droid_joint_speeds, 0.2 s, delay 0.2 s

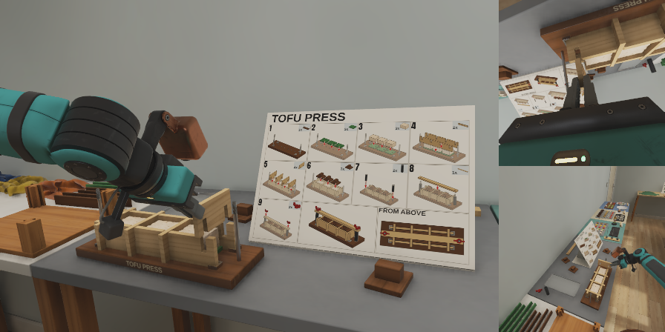R joints 50 -13 118 50 59 -82, 513 -316 984, 73 15 -66, -19 98 1, 9. Base. Camera 126 -773 1185, 75 63 -22, 63 -77 -7

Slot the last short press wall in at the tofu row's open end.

[0.00, 0.01, 0.03, 0.01, 0.01, -0.06, 1.00, 0.000, 0.000, 0.00]
